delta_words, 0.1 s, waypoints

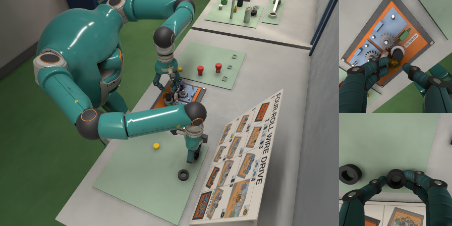R 44 770 453, 1 100 0, 31 -1 95, 32, tips 0 -25 145, 12 24 146, -12 24 146. L -46 679 723, 0 100 0, -96 0 -29, 25, tips 0 22 145, 12 -20 147, -12 -20 147. Base. Camera 786, -4 76 65, 100 6 0

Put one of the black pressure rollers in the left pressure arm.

R right 0 ccw 1 close 16t500513496i500491497m500490497 L right 6 up 13 away 24 cw 1 open 1t500500500i500499500m500499500 B500500500
